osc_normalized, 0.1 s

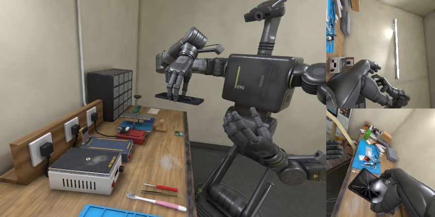R 499 -57 304, 2 -2 -100, 94 35 1, 70, tips 15 3 124, 24 89 125, 6 89 125, -10 43 56, -22 42 51. L 429 149 292, -2 -66 75, -100 6 2, 89, tips 15 5 125, 21 -99 125, 4 -99 125, -12 -100 122, -27 -97 106. Camera 905 341 431, -62 -72 -31, -78 62 9

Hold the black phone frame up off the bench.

[-0.018, 0.017, 0.030, -0.001, -0.003, -0.103, -0.16, 0.000, 0.000, 0.000, 0.000, 0.000, 0.000, 0.000, 0.000, 0.000, 0.000, 0.000, 0.000, 0.000, 0.000, 0.000, 0.015, -0.095, -0.011, -0.084, 0.012, -0.023, -0.86, 0.000, 0.000, 0.000, 0.000, 0.000, 0.000, 0.000, 0.000, 0.000, 0.000, 0.000, 0.000, 0.000, 0.000, 0.000]
